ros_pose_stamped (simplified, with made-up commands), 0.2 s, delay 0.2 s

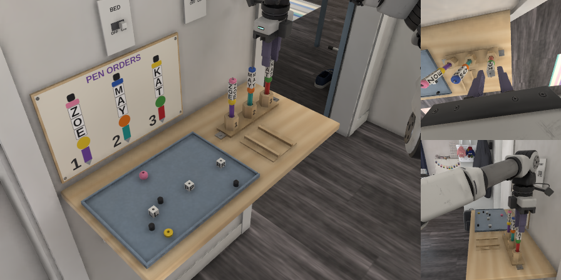R 697 -112 154, 0 0 -100, 5 -100 0, 29. Camera 170 684 670, 52 -56 -65, -73 -68 -1
pose: {position: {x: 0.6971, y: -0.1119, z: 0.1538}, orientation: {x: -1.000, y: -0.023, z: 0.002, w: 0.001}}
gripper: {position: 0.0291}

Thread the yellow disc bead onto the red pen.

pose: {position: {x: 0.6944, y: -0.1017, z: 0.1834}, orientation: {x: -1.000, y: -0.023, z: 0.002, w: 0.001}}
